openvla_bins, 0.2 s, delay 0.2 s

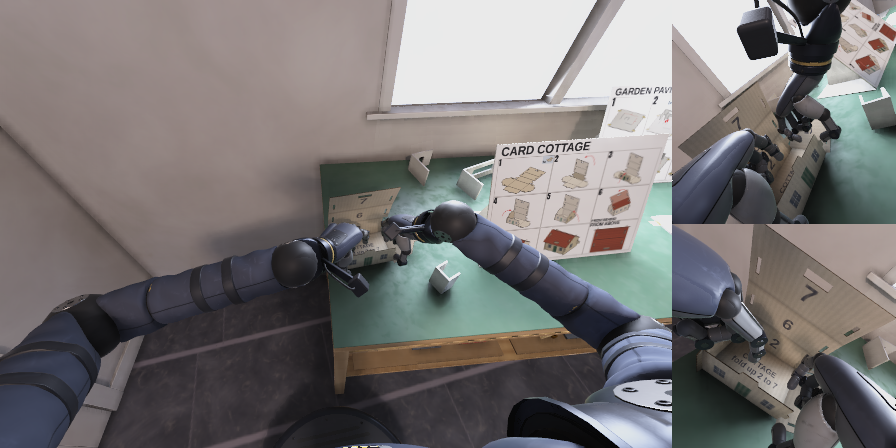R 134 66 658, -12 72 69, -28 -69 67, 27, tips 16 18 107, 16 75 107, 6 44 73, -10 42 63, -22 40 57. L 47 74 608, 25 47 84, -49 82 -31, 49, tips 15 -4 123, 15 -91 125, 6 -44 74, -10 -40 66, -22 -39 59. Base. Head -10 49. Camera 589, 0 -66 -75

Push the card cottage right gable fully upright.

134 125 129 134 108 108 72 128 128 128 128 128 128 128 128 128 128 128 129 129 128 129 130 131 127 129 120 102 142 128 129 129 128 128 128 128 128 128 128 128 128 128 128 128 128 128 128 128 128
